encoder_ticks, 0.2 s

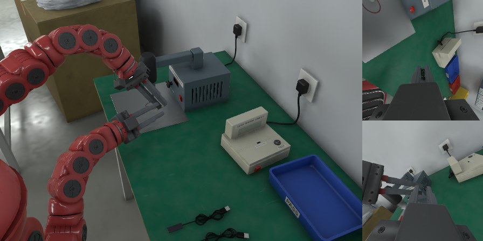R joints -26 5 -1 30 -55 -21 75, 699 -118 161, 93 -35 -8, -31 -68 -66, 20. L joints 19 32 -20 3 33 -27 45, 735 -112 159, 18 -58 -80, 31 -74 60, 11. Torso joints 581. Camera 21 -497 796, 69 31 -66, 40 -92 -1
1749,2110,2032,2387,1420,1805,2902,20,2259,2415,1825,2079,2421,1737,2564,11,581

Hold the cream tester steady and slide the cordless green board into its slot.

1749,2110,2032,2387,1421,1805,2902,0,2260,2415,1825,2079,2421,1737,2564,0,581
